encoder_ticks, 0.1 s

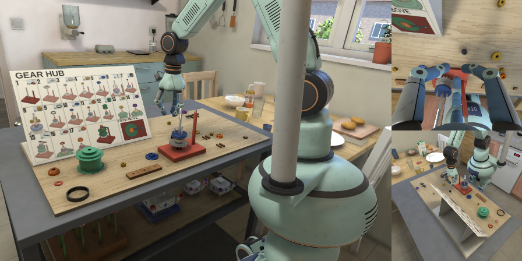R joints -10 19 112 -2 40 132, 427 77 132, 1 0 -100, -50 -86 -1, 24, tips 0 -23 146, 16 9 145, -16 9 145. Torso joints 264. Base. Camera -295 715 466, 62 -68 -39, -71 -70 8
1936,2266,3323,2024,2502,3546,24,0,-23,146,16,9,145,-16,9,145,264,0,0,2048

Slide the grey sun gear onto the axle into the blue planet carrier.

1951,2304,3321,2026,2465,3519,27,0,-22,147,19,11,146,-19,11,146,264,0,0,2048
